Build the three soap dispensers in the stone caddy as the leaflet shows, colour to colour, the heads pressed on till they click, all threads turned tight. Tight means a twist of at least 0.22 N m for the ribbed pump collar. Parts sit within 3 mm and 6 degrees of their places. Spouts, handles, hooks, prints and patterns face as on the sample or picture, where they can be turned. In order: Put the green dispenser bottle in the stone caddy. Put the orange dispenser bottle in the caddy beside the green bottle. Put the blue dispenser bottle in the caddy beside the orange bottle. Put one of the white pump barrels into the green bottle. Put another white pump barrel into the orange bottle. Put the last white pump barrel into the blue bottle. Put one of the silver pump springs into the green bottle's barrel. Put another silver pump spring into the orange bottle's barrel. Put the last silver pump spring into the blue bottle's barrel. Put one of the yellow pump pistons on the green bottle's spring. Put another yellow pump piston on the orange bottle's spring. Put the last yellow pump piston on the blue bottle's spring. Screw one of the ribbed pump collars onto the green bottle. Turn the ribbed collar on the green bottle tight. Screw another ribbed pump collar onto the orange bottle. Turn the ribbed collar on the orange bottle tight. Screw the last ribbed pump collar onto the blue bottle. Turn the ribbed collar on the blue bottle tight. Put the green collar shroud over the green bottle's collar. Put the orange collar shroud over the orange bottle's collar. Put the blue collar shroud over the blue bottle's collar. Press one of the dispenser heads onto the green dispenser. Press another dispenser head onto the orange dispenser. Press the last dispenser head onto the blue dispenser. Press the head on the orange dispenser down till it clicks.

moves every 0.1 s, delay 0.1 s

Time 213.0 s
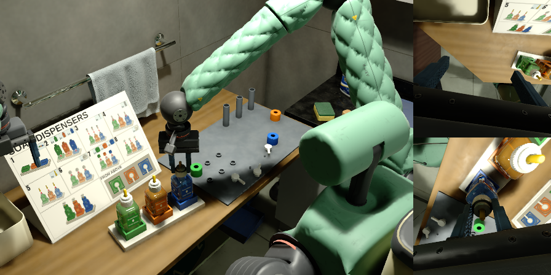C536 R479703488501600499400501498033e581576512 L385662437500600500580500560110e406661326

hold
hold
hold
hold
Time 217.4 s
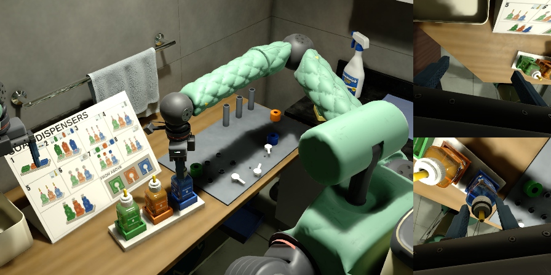C536 R479704488501600500501500600046e574647571 L385662437500600500580500560110e406661326

hold
R501498500
hold
R501499500500500500494
hold
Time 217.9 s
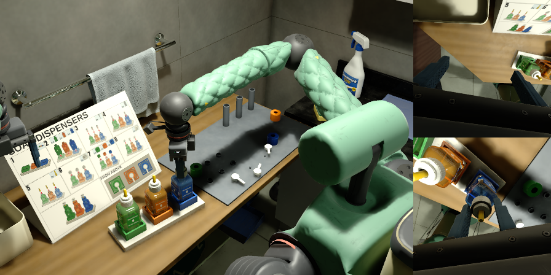C536 R479704488501600500501500600034e574647571 L385662437500600500580500560110e406661326

R502499500500500501494
hold
R501498499500501500494
R501498499500512500500
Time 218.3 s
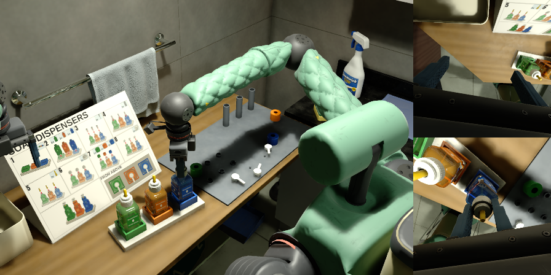C536 R479704488501600500501500600033e574647571 L385662437500600500580500561110e406661326

R501499500500526500500
R502499500500539500500e501486495
R501498500500548500500
R501499500501552500500e501480492
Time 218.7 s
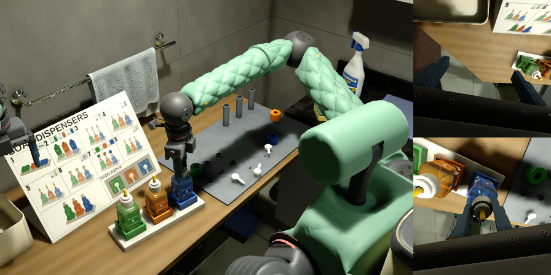C536 R479704488501600500543500590033e575641569 L385662437500600500580500560110e406661326

R501499500501554500500
R501498500501554501500e502477490
R501498500501553501500
R501498500501553500500e501476488
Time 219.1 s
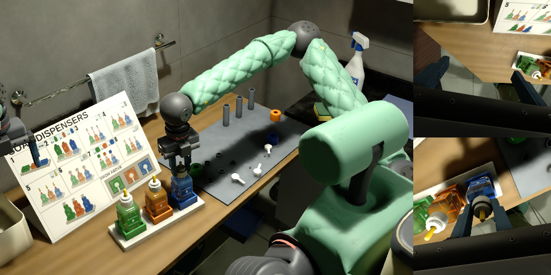C536 R479704488501600499595499532033e577630565 L385662437500600500580500560110e406661326

R501499500501553500500
R501499500501554500500e501474485
R502499500501554501500
R502499500501554501500e500474482
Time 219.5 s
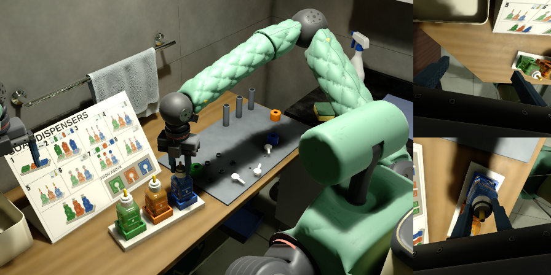C536 R479704488502600499589498455033e579619559 L385662437500600500580500560110e406661326

R501498500501554500500
R501498500501553500500e497473477
R501498500502554500500
R501499500502553500500e496471473
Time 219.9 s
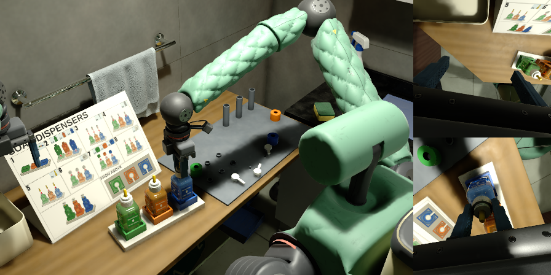C536 R479704488501600499520499402033e581606549 L385662437500600500580500560110e406661326

R501499501501553500500
R502499501501553500500e495472469
R502499501501554499500
R502499500502553499500e492471461
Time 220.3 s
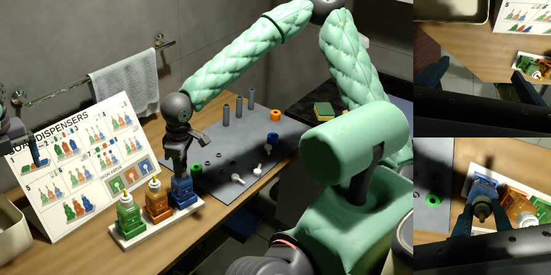C536 R479705488500600499453499412033e582593537 L385662437500600500580500560110e406661326

R502499500502554499500
R502499500502554499500e490472455
R502499500501554499500
R502499500501553499500
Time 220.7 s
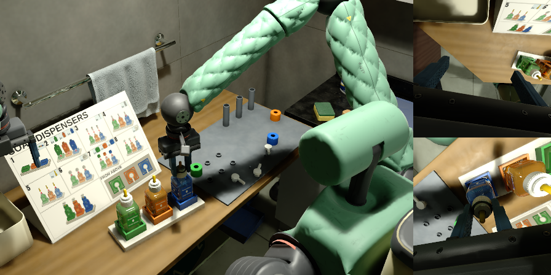C536 R479705488500600499404500472033e581580518 L385662437500600500580500560110e406661326

R502499500500554499500
R502498500500548499500e488490470
R502498500501539499500e491502495
R502499501500524499500e492507508
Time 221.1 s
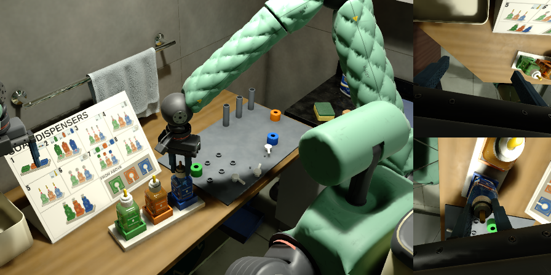C536 R479705488500600500410500544033e580574506 L385662437500600500580500560110e406661326

R502499501
hold
hold
R501499499501500500513
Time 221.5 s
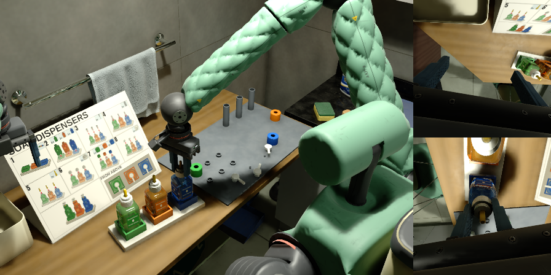C536 R479705489501600499417501556033e580574507 L385662438500600499580500560110e406661326

hold
hold
hold
R502498500500499500500
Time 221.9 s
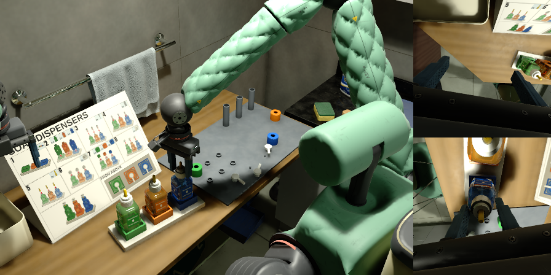C536 R479705488501600500417501556046e580574506 L385662437500600500580500560110e406661326

R502498500500488500500
R502499499500474500500
R501499500499461500500
R501499500499452500500
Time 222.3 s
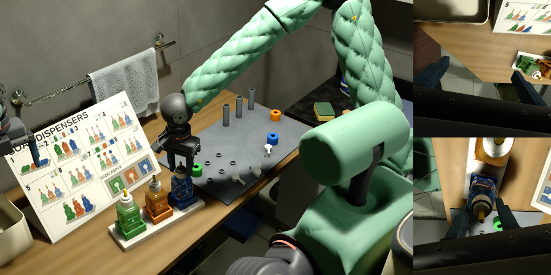C536 R479705488501600500406501533046e581579516 L385662437500600500580500560110e406661326

R501499500499447500500
R502499499500447501500
R502498499500448501500
R502498499499447500500
